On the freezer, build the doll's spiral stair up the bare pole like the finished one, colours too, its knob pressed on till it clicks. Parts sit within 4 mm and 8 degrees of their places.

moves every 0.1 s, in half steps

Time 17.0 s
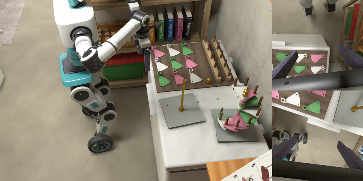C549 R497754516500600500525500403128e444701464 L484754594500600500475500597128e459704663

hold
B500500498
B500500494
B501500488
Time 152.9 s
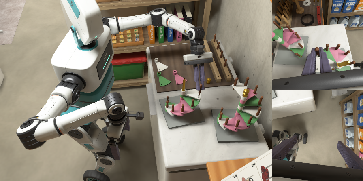C549 R473754395500600500475500403128e402701376 L564759468507579439401498485011e520724571

L501504502
L501508502
L500512500
L500512500
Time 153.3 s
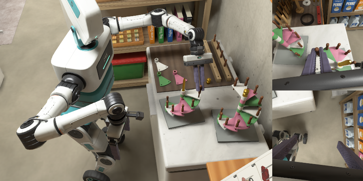C549 R473754395500600500475500403128e402701376 L564761469507579439401498485012e520724571

L500512500
L501512502
L501512502
L500512500
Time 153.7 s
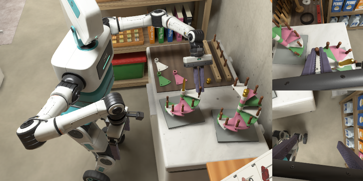C549 R473754395500600500475500403128e402701376 L564764469507579439401498485012e520726572

L500510500
L500510500
L500512500
L500512500
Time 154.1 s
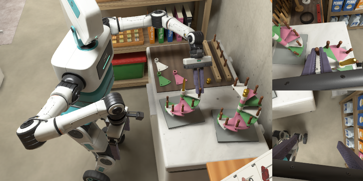C549 R473754395500600500475500403128e402701376 L564766469507579439401498485012e520727572

L501512502
L500512500
L500512500
L499510498
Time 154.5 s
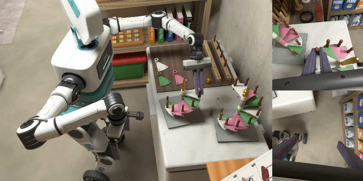C549 R473754395500600500475500403128e402701376 L564769469507579439401498485012e520728572

L500506500
hold
hold
L498500499
hold
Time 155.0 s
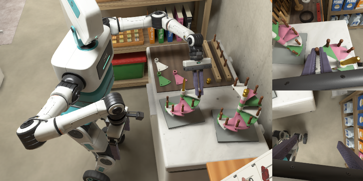C549 R473754395500600500475500403128e402701376 L564769469507579439401498485012e520729572

hold
L500500500500500500513
hold
hold
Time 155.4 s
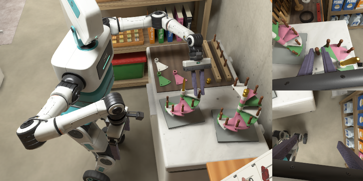C549 R473754395500600500475500403128e402701376 L564769469508579439401498485025e520729572

hold
hold
hold
hold
hold
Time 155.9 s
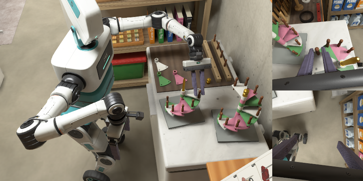C549 R473754395500600500475500403128e402701376 L564769469507579439401498485025e520729572

L499486502e499486502
L498468507500500500503
L498450513
L499442517500500500504
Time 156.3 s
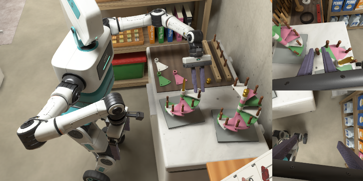C549 R473754395500600500475500403128e402701376 L564763470508579439401498485025e519725573

L500456521
L500478529501502502503
L497504555502506501500
L491520577502512501503
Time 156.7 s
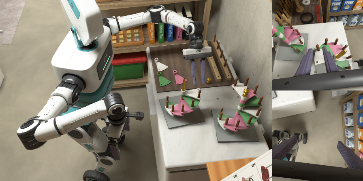C549 R473754395500600500475500403128e402701376 L563757478506580440401498487032e518723578

L480530589504520501500
L466536591506526500503
L452538587506528500500
L442540581508532500503
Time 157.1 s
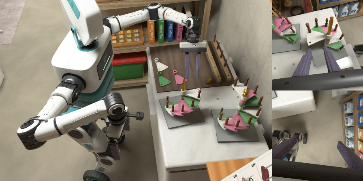C549 R473754395500600500475500403128e402701376 L557765497496582442400498504038e514728593

L437542578508534500500
L434544575508534500503
L432546574508532500500e472510548
L431546572508532500500e470508546
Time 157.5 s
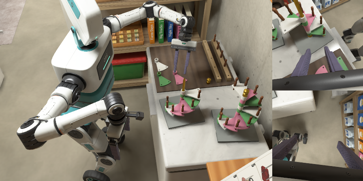C549 R473753395500600500475500403128e402701376 L542774514484585450404499529044e508732606

L436550573508530498500e462510550
L438552572508528498504
L442552573508526498500
L444554574505526496500
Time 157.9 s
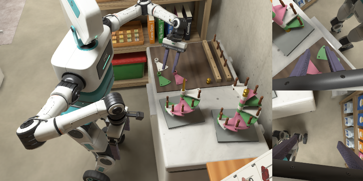C549 R473754395500600500475500403128e402700376 L529785530476588459412499548048e499734617

L450554573505522496500
L457550567505518496503
L469538551503512497500
L482524532502508499500
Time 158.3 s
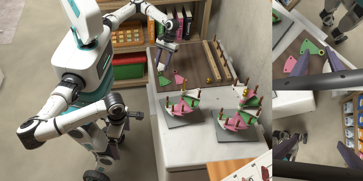C549 R473754395500600500475500403128e402701376 L519796544474590464420500560051e489736625

L492512517
hold
hold
hold
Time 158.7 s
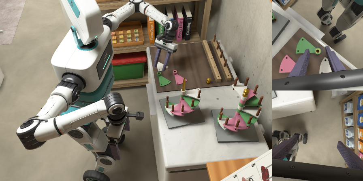C549 R473754395500600500475500403128e402700376 L518797546473590466421500561051e487736626

L499512496500500500494
L496526493500500500487
L491538492
L494544493500500500487
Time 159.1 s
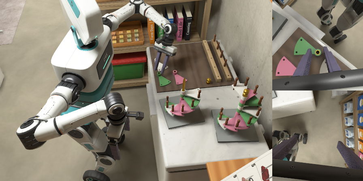C549 R473754395500600500475500403128e402700376 L517804545473590466421499561036e488737626

L497540497
L499532498
L500518500
L500506500499498498478
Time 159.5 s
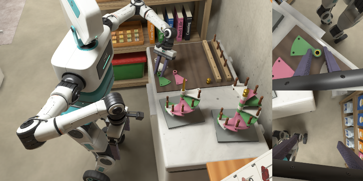C549 R473754395500600500475500403128e402700376 L517809544473590466421500561026e488739625

hold
L500498500500500500500
hold
L500496500
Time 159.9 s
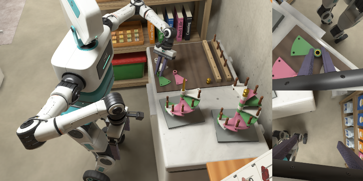C549 R473754395500600500475500403128e402700376 L517809544473590465421500561023e488739626

L500484500
L500466500
L503454495500494500500
L508446485500482500500
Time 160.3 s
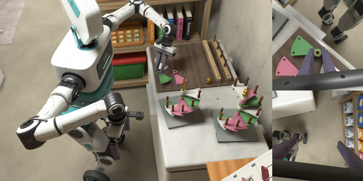C549 R473754395500600500475500403128e402700376 L518801544475590464418500558023e487738626

L516428468500464500500
L524410452500448500500
L528398438500440500500e521470488
L530394429498436501500
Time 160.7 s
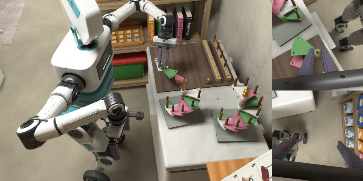C549 R473754395500600500475500403128e402701376 L523781532491590458402500522023e490733625

L530396423498436501500
L530402416498438501500
L533408411498438501500
L536412407498438501500
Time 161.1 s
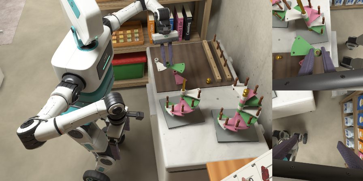C549 R473753395500600500475500403128e402701376 L530760514511590458403500475023e501725613

L539420403500438500500
L542426400500440500500e551426388
L545436396498440501500
L547446397498442499500
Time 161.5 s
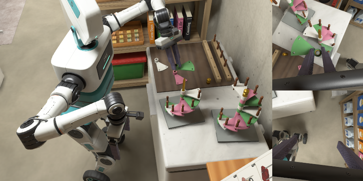C549 R473753395500600500475500403128e402700376 L539745492527590467424500435023e513709588

L546462408499448498500
L540476422499456498500
L527496450499472498500
L515508479498486499500
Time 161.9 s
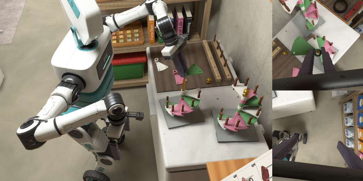C549 R473754395500600500475500403128e402701376 L546741477536590476444501417023e514701566

L507508496
hold
hold
L498502501
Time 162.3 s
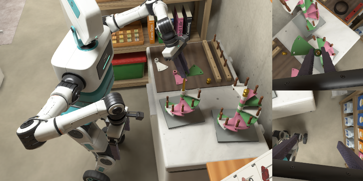C549 R473754395500600500475500403128e402701376 L546741477536590476445500417023e515702565

hold
hold
L502506499500502500500
L502514499
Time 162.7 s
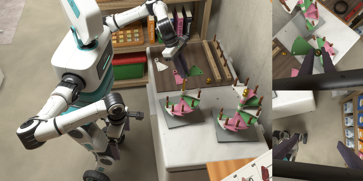C549 R473754395500600500475500403128e402701376 L546742477536590475444500417023e515702566

L501524502
L501530502
L500532500
L499538498
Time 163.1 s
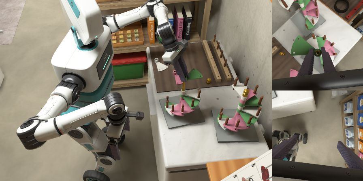C549 R473754395500600500475500403128e402701376 L547749477536590475444500417023e516705567

L500554500
L500568500
L500564500
L498548501
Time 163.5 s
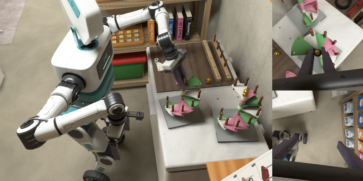C549 R473754395500600500475500403128e402701376 L547762477536590475444500417023e518711568

L499532502
L500520500
L500510500
hold
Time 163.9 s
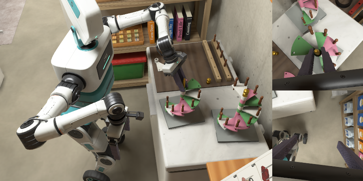C549 R473754395500600500475500403128e402701376 L547766477536590475444500417023e518714569

hold
hold
L500498500500502500513
hold
hold
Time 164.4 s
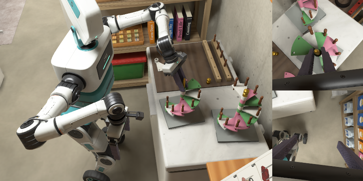C549 R473754395500600500475500403128e402701376 L547766477536590475443500418024e518714569

hold
hold
hold
L497492503
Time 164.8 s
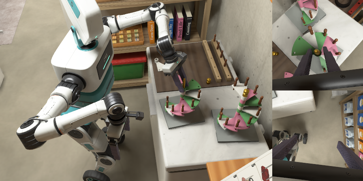C549 R473754395500600500475500403128e402701376 L547766477536590475443500418036e518714569

L493478506
L488460508
L482444511
L482450518
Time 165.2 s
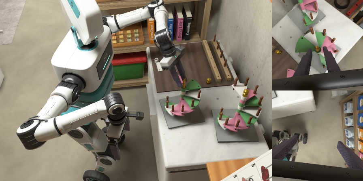C549 R473754395500600500475500403128e402701376 L544756479536590475443500418036e517710570

L484470525500498500500
L496494543499498498500e491492542
L509512568499498496500
L529524585497496497500
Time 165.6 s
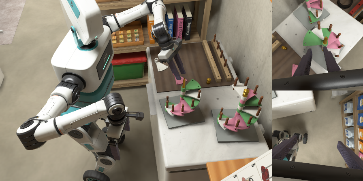C549 R473754395500600500475500403128e402701376 L544756491538589475445500417036e515708580

L552526587497494497500
L568524578496494495500
L575524572498496494500
L580524569498496494500
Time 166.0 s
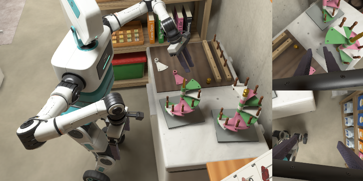C549 R473754395500600500475500403128e402701376 L559761508543587474448500415036e511716596

L583524565496494495500
L583526564496494495500
L585526563498496492500
L585528563498496492500e488514522
